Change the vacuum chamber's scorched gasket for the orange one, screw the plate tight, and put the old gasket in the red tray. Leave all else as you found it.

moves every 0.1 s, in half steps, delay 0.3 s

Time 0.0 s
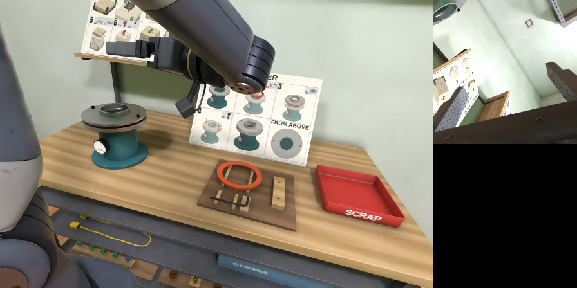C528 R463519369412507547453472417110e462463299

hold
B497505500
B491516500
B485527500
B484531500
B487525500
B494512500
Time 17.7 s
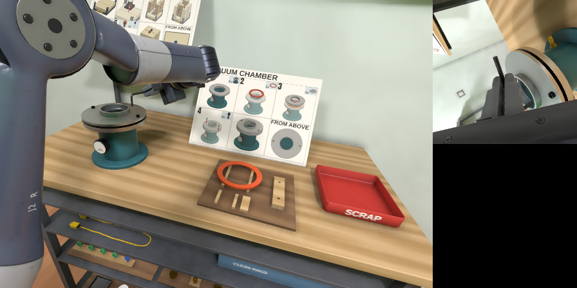C528 R451550416429547553537588470004e455504314

R430498507500542500500
R436500506500538500500
R446504502500536500500
R467512497500534500500
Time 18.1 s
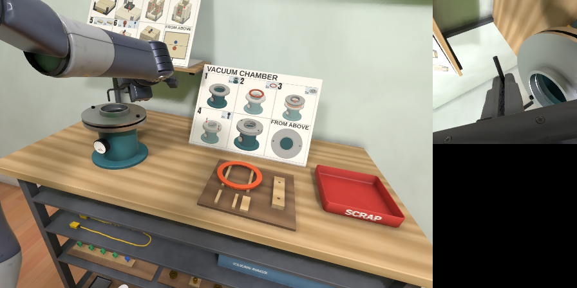C528 R436550419449548571526588460004e442498301

R489518492502530500500
R499512492502516500500
hold
R502500500
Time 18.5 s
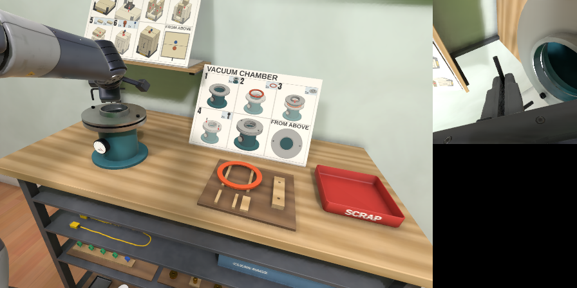C528 R426552419470547583514588455004e436496291

hold
R500502500
R498510500
R498516502500498500500
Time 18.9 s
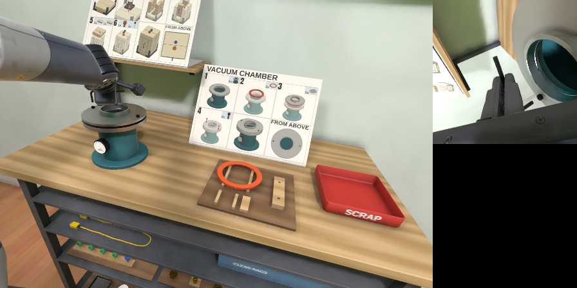C528 R426553418473547584512588455004e436496289

R500516502
R502514500
R503510493498512500500
R505506491498522498500
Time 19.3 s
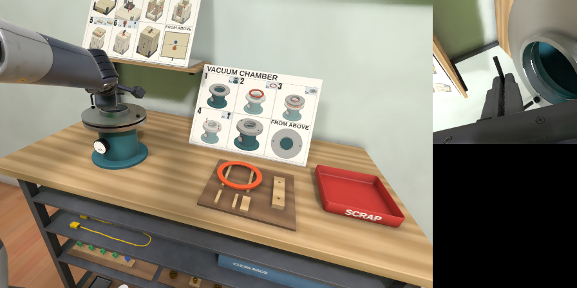C528 R426556419473547584513588455004e436496291

R502502498502504498500
R497500507502482500500
R497500509500484500500
hold
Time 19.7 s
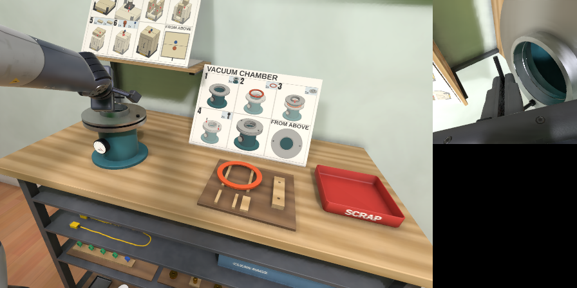C528 R426557417480548586509588453004e435496290

hold
R499502504500490500500
R497502509500478500500
R494502513500468500500
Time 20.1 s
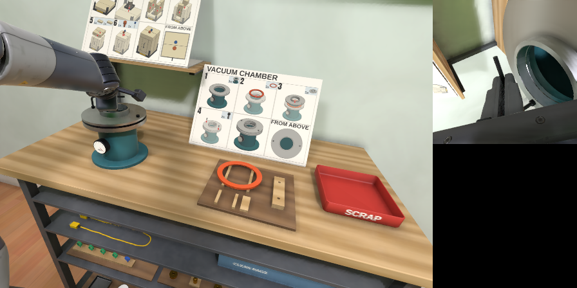C528 R426557419472548584513588454004e436496292

R490502516502460500500
R487502520502454500500
R485502521502454498500
R483504521502454498500
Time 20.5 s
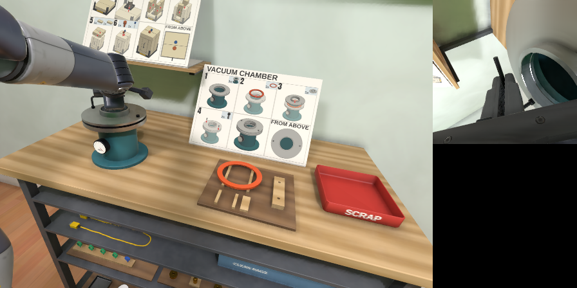C528 R425557420457548577520588457004e437497297

R481504519504454497500
R480504517504456497500
R480504515504456497500
R480502511504456497500
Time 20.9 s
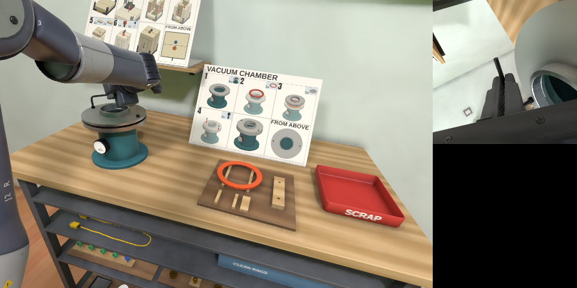C528 R422557423433547557533588466004e442500310

R483502507502460498500
R494502503502486500500
R506502499502512500500
R510502496504516497500
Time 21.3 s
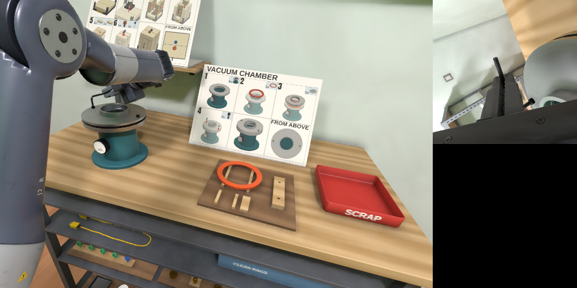C528 R417557426418547532543588479004e446508325

R504502499502506498500
R502502500
hold
hold
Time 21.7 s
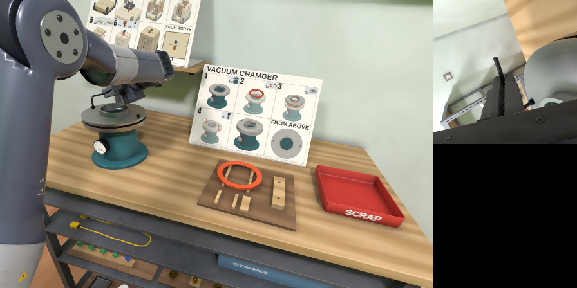C528 R418557426419547535542588479004e446508326

R502500498
R500496498
R500494498
R500492498
R502488498
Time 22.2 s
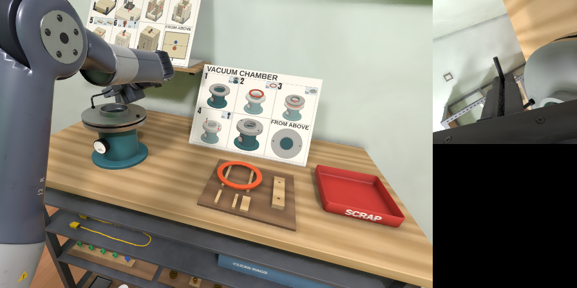C528 R418557426419547535542588478004e446508326

R502486498
R500488500
R500486500
hold
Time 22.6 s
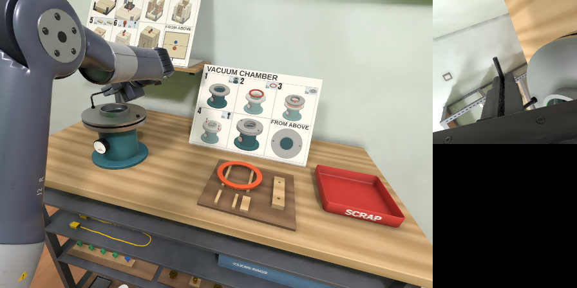C528 R417556426419547535542588479004e446508325

hold
hold
R499480494510498496500
R502458489519496491500
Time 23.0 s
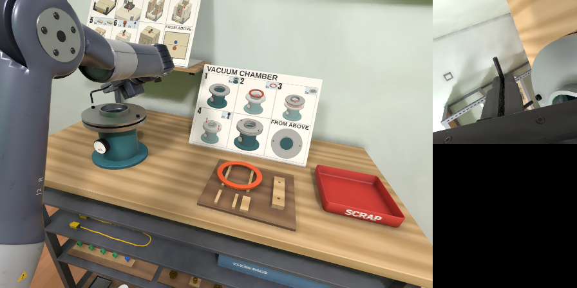C528 R417554426419547535542588479004e446507325

R515440479529498481500
R535434468540500473500
R563450452541500467500
R586474442540504461500
R595486436539504453500
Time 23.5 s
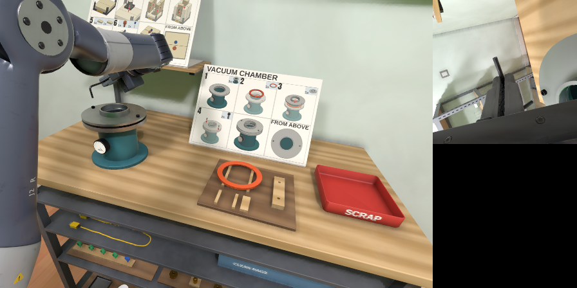C528 R419546424422548540549586491004e445504319

R597490432540502445500
R594502430539498437500
R594514427536494432500
R594530429527490427500
